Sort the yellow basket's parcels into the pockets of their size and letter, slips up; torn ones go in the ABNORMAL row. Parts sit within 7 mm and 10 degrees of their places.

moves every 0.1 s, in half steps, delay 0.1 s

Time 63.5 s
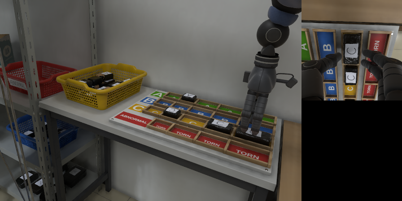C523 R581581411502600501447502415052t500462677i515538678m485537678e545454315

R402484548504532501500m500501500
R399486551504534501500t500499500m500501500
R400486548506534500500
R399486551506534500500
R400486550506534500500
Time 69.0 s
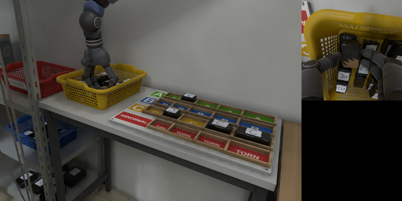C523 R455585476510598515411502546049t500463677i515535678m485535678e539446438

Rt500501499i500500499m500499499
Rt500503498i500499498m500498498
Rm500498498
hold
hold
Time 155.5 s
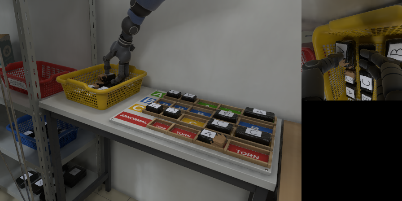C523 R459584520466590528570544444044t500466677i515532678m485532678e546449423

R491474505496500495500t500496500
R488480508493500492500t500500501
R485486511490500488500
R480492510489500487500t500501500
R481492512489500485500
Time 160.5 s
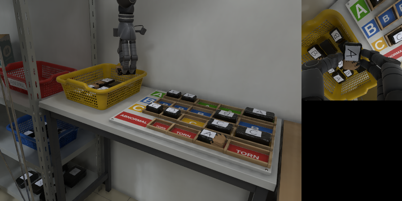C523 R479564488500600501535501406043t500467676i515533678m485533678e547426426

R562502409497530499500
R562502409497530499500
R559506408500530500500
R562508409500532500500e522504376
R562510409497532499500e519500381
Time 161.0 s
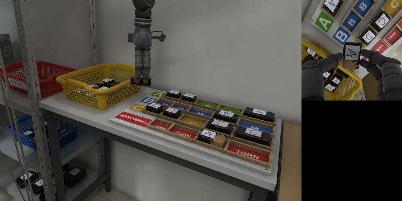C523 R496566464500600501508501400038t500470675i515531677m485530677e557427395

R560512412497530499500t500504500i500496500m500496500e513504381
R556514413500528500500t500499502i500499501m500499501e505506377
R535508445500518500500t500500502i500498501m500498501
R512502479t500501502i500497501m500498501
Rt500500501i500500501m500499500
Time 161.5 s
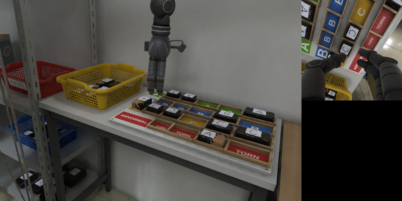C523 R509569445499600501486501401029t500474676i515526678m485525678e559427367

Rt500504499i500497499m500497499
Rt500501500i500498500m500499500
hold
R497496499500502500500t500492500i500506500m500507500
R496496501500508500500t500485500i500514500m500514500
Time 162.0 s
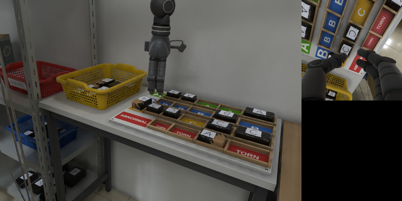C523 R509569445500600500486500401025t500476677i515524678m485523678e559427367

R494498506500514500500
R493498511500524500500
R492498513500532500500
R490498514500536500500
R490496514499536498500
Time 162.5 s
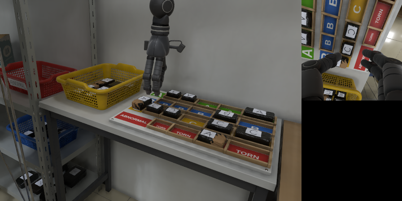C523 R508569448499600500466500406053t500461677i515537678m485537678e559428368

R490496516499538498500e502504512
R490496516500538500500e500502513
R490498516500540500500e500504513
R490498514500538500500e499506511
R490496516502538499500
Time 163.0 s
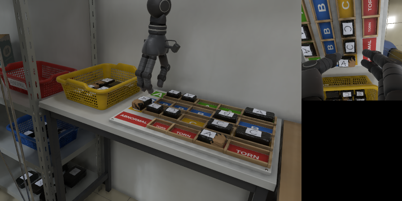C523 R506569452500600500436500423053t500461677i515537678m485537678e559429373

R490496516502538499500
R490498514500538500500
R490498514498538501500
R490498516500540500500
R491496518499538498500
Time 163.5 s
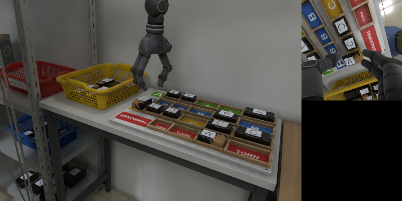C523 R504569455499600500414500450053t500461677i515537678m485537678e559431377

R490496516499538498500e500500515
R490498514500538500500
R490498514500538500500
R490498514500538500500
R490496516500538500500
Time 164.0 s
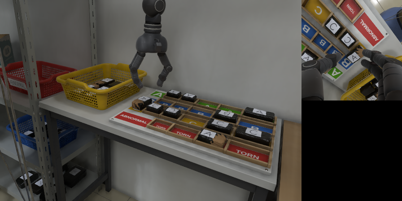C523 R502569460500600500402500482053t500461677i515537678m485537678e559432381

R490498514500538500500
R490498514500538500500e498502513
R490496516500540500500e499502511
R491496518499538498500
R490498516499538498500
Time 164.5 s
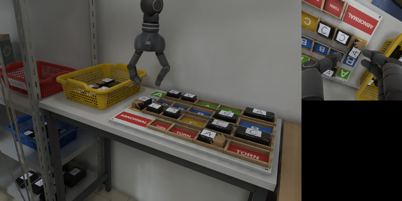C523 R501569464500600500402500518053t500461677i515537678m485537678e558434385

R490496516500538500500
R490498514500538500500
R491498511500534500500
R491498511500530500500
R492496509500522500500e499502504
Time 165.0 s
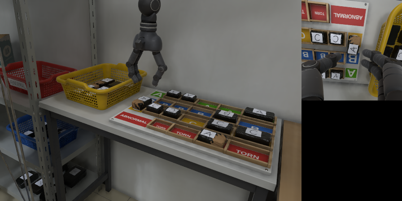C523 R499569467500600500413500549053t500461677i515537678m485537678e557436389

R494496506500514500500e499498504
hold
hold
R497498499
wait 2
R497516499
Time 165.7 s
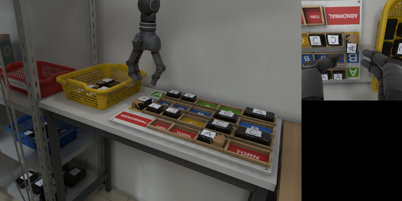C523 R498569468500600500417500556053t500461677i515537678m485537678e557436390

R497538499
R497558499501500497500
R498566501
R498558501e495530506
R497544499
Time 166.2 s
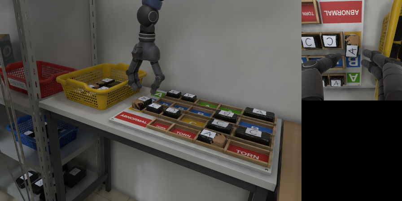C523 R498580469500600500417500556053t500461677i515537678m485537678e556443392

R497532499
R497524499t500504500i500496500m500496500
R497514499t500512500i500488500m500488500
Rt500512500i500488500
Rt500501500i500501500m500501500
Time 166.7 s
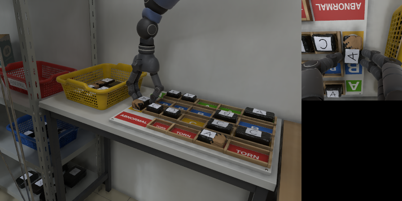C523 R499589468501600500417500556046t500464677i515533678m485533678e555448393

R496502501t500503498i500500499m500500499
Rt500507497i500497498m500497498
Rt500509498i500495499m500495499
R497496499t500508498
R497480499t500508498i500495499m500495499
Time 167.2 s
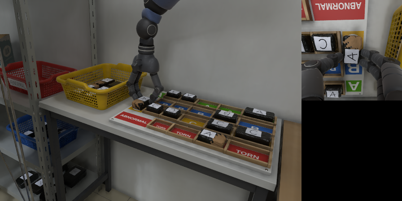C523 R498589469501600501417500556044t500466676i515532678m485532678e555448394

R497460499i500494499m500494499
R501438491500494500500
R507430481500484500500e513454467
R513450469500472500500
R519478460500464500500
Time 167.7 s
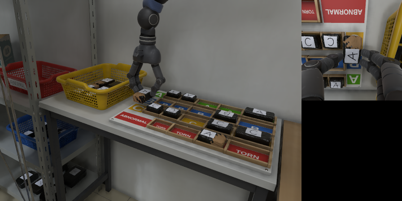C523 R499579467501600501414500552044t500466676i515533678m485532678e557442389

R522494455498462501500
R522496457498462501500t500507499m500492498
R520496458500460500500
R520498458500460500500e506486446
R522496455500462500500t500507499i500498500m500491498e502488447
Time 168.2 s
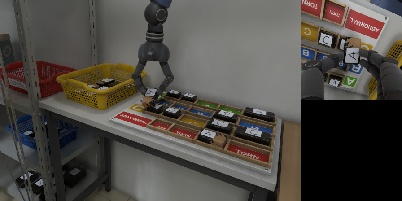C523 R505576456500600501402500520040t500468676i515527677m485533678e558437376

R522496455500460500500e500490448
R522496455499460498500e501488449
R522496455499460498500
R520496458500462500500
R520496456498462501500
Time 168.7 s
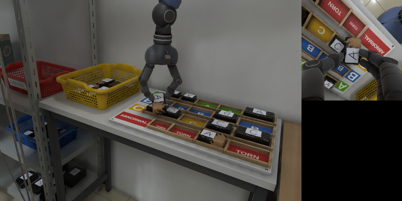C523 R512576445500600501401501484040t500468677i515527678m485533678e559434363

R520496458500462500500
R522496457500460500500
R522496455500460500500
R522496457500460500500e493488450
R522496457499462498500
